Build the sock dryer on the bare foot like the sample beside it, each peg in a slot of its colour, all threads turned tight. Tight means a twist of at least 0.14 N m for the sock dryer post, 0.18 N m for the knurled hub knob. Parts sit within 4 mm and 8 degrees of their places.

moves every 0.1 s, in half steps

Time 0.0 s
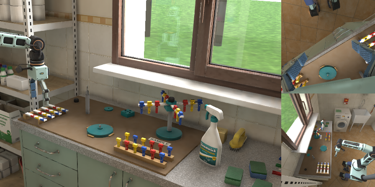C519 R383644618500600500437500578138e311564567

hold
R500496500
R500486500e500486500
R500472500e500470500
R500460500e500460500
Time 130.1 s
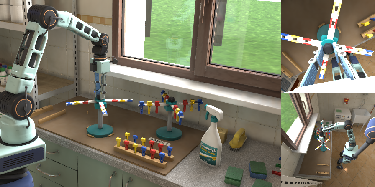C519 R452642648500600500567500426032e403539581

hold
hold
R500500500500508500500
R500500500500546500500
R500500500500588500500
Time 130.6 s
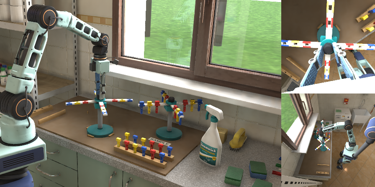C519 R452642648500600500548500412031e403539582

R500500500500608500500
R500500500500610500500e486500512
R500500500500612500500
R500500500498612501500
R500500500501612502500
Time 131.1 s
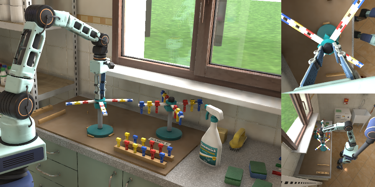C519 R452642647500600500448500415031e399539584

R500500500500612500500
R501500502498612501500
R501500502500610500500e485504515
R500502500500612500500
R501502502498612501500
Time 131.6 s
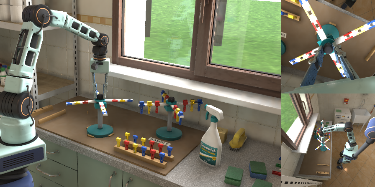C519 R451642647500600500400500504031e396540587

R501502502498612501500
R501502502500612500500
R501502502501612502500
R503502501501610502500e483506519
R503502501500612500500
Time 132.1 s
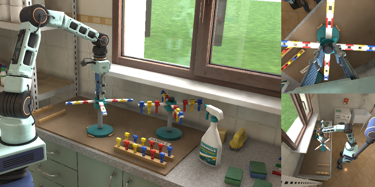C519 R451642647500600500453500588031e392541590

R501502502500612500500
R503502501501614502500
R503502501500612500500
R503502501500610500500
R502502499500612500500
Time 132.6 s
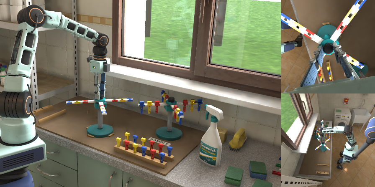C519 R451642648500600500554500584031e388542594

R502502499498612501500e478512526
R502502499498610501500
R502502499498612501500
R502502499498612501500
R502502499498612501500e473524533
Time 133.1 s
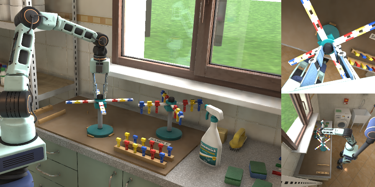C519 R451642648500600501600500494031e382545600

R502502499498612501500
R500502500498604501500
R502502499499594503500
R500502500499578503500
R500502500498560501500e482526530
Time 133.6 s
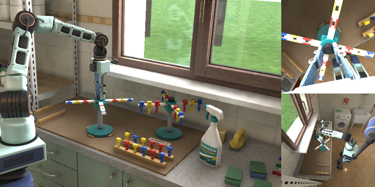C519 R451642647500600500562500421031e375551608

R500502500498536501500
hold
hold
R500502500500504500500
hold
R500502500500504500519
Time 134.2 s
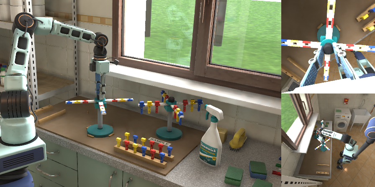C519 R451642648500600500554500416031e374554610

hold
hold
hold
hold
hold
R500490500500488500500
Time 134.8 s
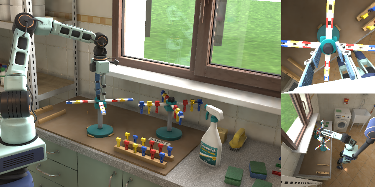C519 R451642648500600500553500415050e374554610

R500470500500468500500
R509456491500458500487
R519456473500458500500
R535470451501454502500
R550490429501444502500
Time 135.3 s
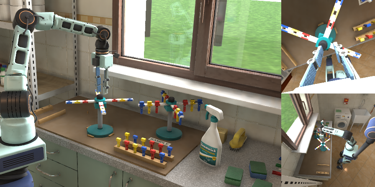C519 R455633642500600500580500440037e378548603

R560510414500436500500
R563520412501428497500
R562528413502422499500
R560534414500420500500
R557540418499422498500e549498485
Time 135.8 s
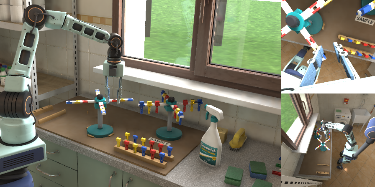C519 R472639618499600500600501504037e392542593

R556546419501420497500e550502486
R554552424501422497500
R553558427499426498500
R548568434499428498500
R538580445502434499500
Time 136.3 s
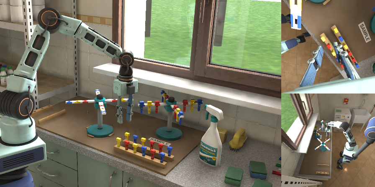C519 R487654598499600500573500568037e408545590

R526580460502450499500
R513564482499472498500
R503540498499486498500
R498516501
hold
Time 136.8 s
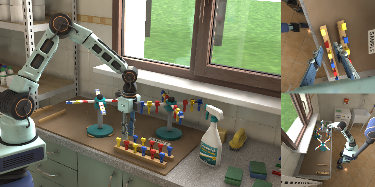C519 R490669592499600500552500585037e418550591

hold
R500500500
R499510498
R497524495500502500500
R495534496500504500500
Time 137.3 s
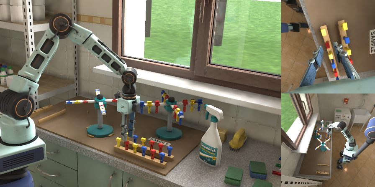C519 R490671592500600500553500585037e418550592

R497534499
R500522500
R499510498
hold
hold
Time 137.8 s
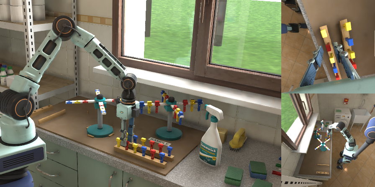C519 R489676591499600500554500584037e420552593

R501500502499500498463
hold
hold
hold
hold
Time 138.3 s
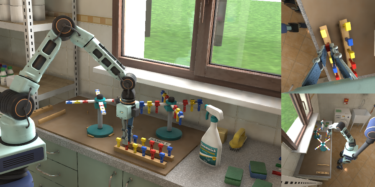C519 R489676592500600500554500584013e420552593

hold
R500484500
R500456500
R495428507500504500500
R487410521501510502500
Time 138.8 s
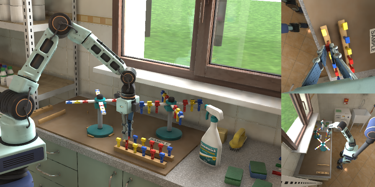C519 R489668592501600500555500583013e416548591

R476406539501516502500
R470412553498518501500e443476495
R463416566498520501500e444480499
R459424571499522503500e452484497
R458430573501524502500e457488496
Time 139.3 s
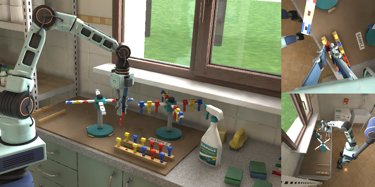C519 R481644607500600500569500573013e401541588

R456432577500524500500
R454438578498524501500
R452440582499524503500
R452444583501524502500
R452448586501524502500
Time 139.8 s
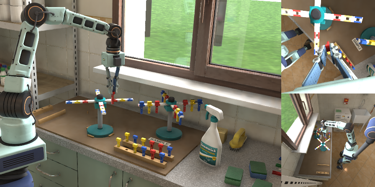C519 R468626629500600500584500555013e391540588

R452454586501524502500
R451460589500524500500
R447470591500522500500
R447484594501522502500
R451508589501520502500e481528549
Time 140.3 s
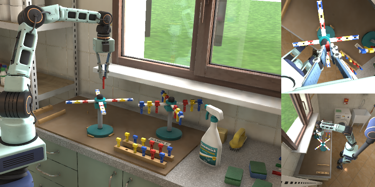C519 R454617653500600499594500535013e387544597

R456542577501518502500
R471560550502514499500
R488560523502510499500
R497542504
R500518500
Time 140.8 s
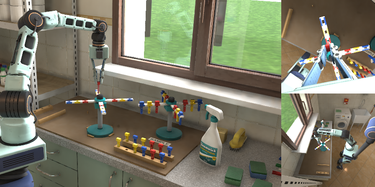C519 R447629665500600500597500524013e383549606

hold
hold
hold
R503510501500502500500
R503522501
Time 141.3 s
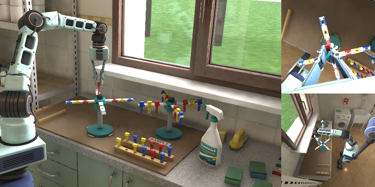C519 R447631666500600500597500523013e383550606

R501534502500502500500
R501540502
R502546499
R502550499
R501548502
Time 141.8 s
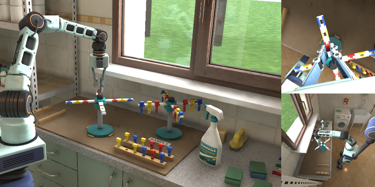C519 R448642666500600500597500523013e383552608

R501544502
R503528501
hold
hold
R502508499
R502502499500500500517
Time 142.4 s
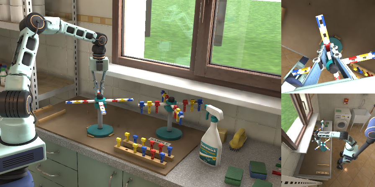C519 R448645666500600500597500523013e383553610

hold
hold
hold
R500494500
R502472499500498500500
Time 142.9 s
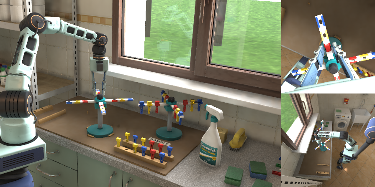C519 R448645666500600500597500523030e384552609

R504446495500494500506
R516428480500486500500
R532428459500480500500
R549454436500476500500e519480469
R560490423500474500500
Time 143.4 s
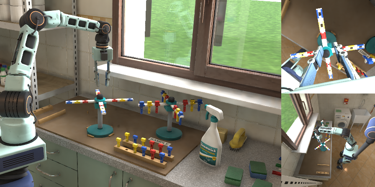C519 R454629657500600500593500536036e386547602

R563520419500470500500
R565534418500468500500
R561544420500470500500
R559552424500470500500
R557558425499468498500
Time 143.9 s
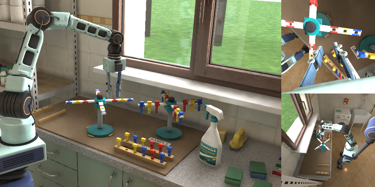C519 R471638635500600501579500561036e396545596

R555562431499468498500
R554566431499470498500
R549570436500472500500
R545574441500474500500
R539576451499478498500
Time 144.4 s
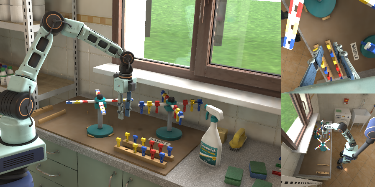C519 R485657617499600500559501581036e409549597

R525568470501486497500
R509552488501492497500
R503526496
R501508497
hold
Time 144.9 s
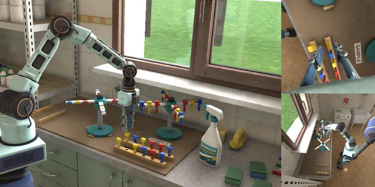C519 R489669612500600500553500585036e415553598

hold
hold
hold
R501516502
R502532503e510518517
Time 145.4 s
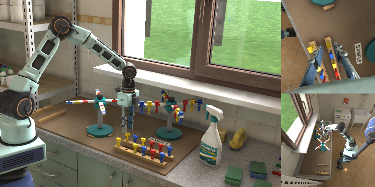C519 R489671613500600500553500585036e415553598

R502538503500498500500
R498530501
R499516498500500500500
hold
hold
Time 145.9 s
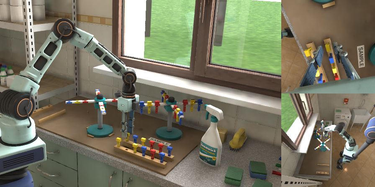C519 R489677613500600500552500585036e417556601

R500498500500500500464
hold
hold
hold
hold
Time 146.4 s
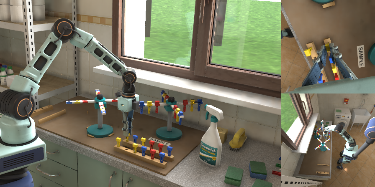C519 R489676613500600500552500585013e417556601

hold
R500496500
R500476500
R499450503
R495424507500506500500
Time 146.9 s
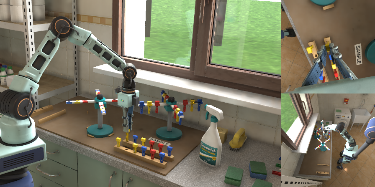C519 R489669613500600500553500585013e415554600

R490408515500514500500
R481404527500518500500
R473410538499520503500
R465418549499522503500
R461426558498524501500
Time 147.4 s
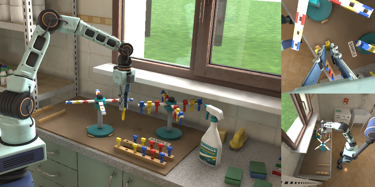C519 R482644623500600500568500574013e404546595

R455432564498524501500
R453438567501524502500e464494509
R453444567501526502500
R450450571500526500500
R448456575498526501500
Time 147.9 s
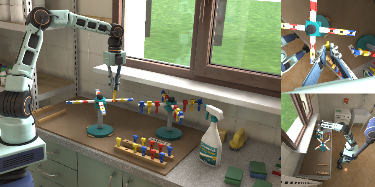C519 R469628642501600500583500555013e394545597

R445458578501526502500
R446464580501524502500
R443470579500524500500
R441482583500524500500
R441494583501522502500
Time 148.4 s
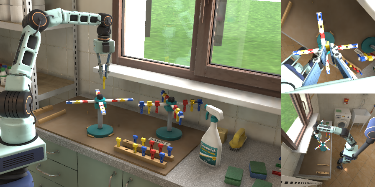C519 R453620664501600500594500534013e388548604

R448516575501520502500
R457534563500518500500e482530537
R474544540502512499500e483522528
R490544515503506501500
R500526500
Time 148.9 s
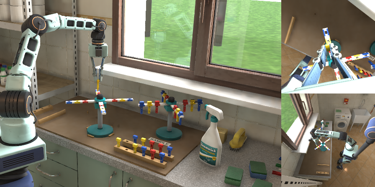C519 R445630675500600500597500523013e385555612

R502508499500500500500
hold
hold
R502508499500502500500
R502518499
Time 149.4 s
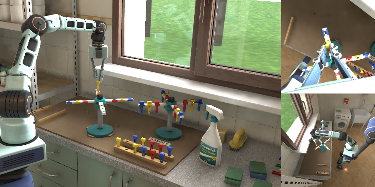C519 R445631675500600500597500522013e385555612

R501526502
R501528502
R500534500
R500540500
R500542500
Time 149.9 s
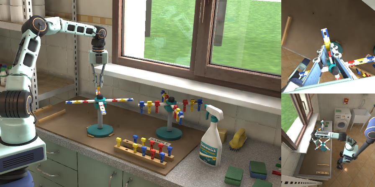C519 R446639675500600500597500522013e384556613

R500542500
R500540500
R500536500
R502524499
hold
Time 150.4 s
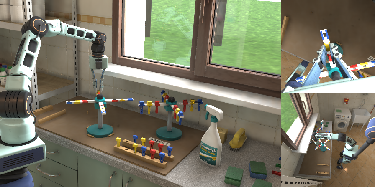C519 R446645675500600500597499522013e384557615

hold
R500510500
R500504500498500501517
R502502499
hold
R500498500
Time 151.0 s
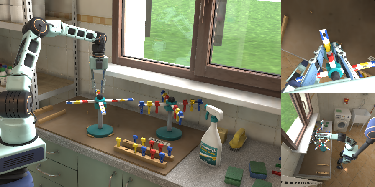C519 R446645675500600499597500522030e384558615

R500494500
R502472499
R507448492500496500506
R525442468500488500500
R546452443500482500500
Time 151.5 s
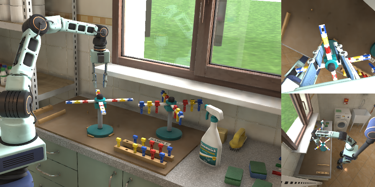C519 R449635671500600500596500528036e386554611

R560472423501480502500e522472465
R566492413501476502500e524476469
R570508411500474500500
R567516415499474498500
R567522415499474498500
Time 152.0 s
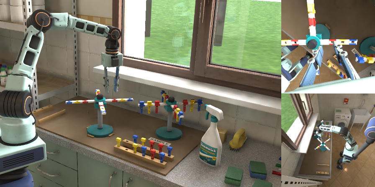C519 R467635647500600500587500550036e393548603

R566526413500472500500
R565532416500472500500
R566538418499472498500
R565542418499472498500
R561546420500472500500
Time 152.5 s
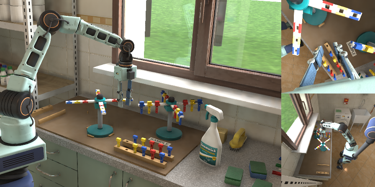C519 R485645624500600500571500571036e405548598

R559552424500474500500
R556562428499476498500
R550572438501478497500
R541578450501480497500e547530506
R524570469499486498500
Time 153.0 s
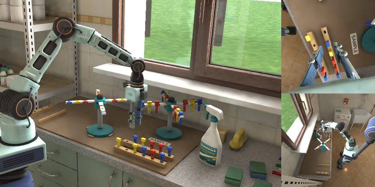C519 R499663607500600500554500584036e419554597

R508554489
R499530498500498500500
hold
hold
hold
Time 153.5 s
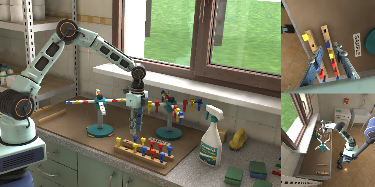C519 R499669607500600500553500585036e422557598

hold
hold
R500518500500502500500
R500534500
R500536500
R500528500
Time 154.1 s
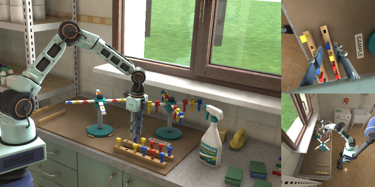C519 R499674607499600500554500584036e424559599

R500516500
hold
hold
R500500500500502500464
R500500500
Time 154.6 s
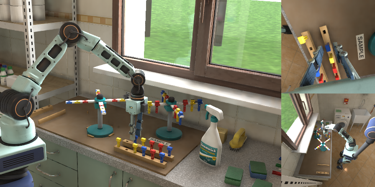C519 R499676607500600500554500584036e425559600

hold
hold
hold
hold
R500496500
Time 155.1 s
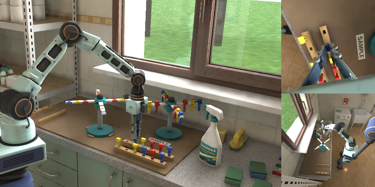C519 R499676607500600500554500584013e425559600

R500472500
R498446501
R493420508500506500500
R486406519500512500500
R476404536500516500500
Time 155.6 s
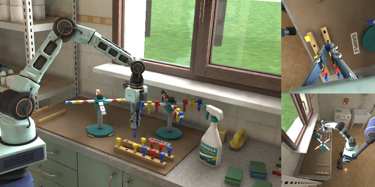C519 R497660609500600500558500581013e418553596

R465414549498516501500
R458424560498518501500
R453430565498520501500e452486508
R450438571501522502500e456490511
R448446575501522502500
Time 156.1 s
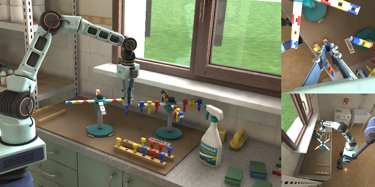C519 R486639625500600500572500569013e405547597

R446450576501522502500
R444454577498522501500
R443456579498522501500
R443462582501522502500
R441468583501522502500
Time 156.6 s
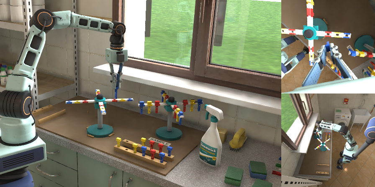C519 R470626647500600500585500553013e396547601

R443472582501522502500
R440474586500522500500
R438480587500522500500e476524536
R438488587501520502500e480530538
R440498586501518502500
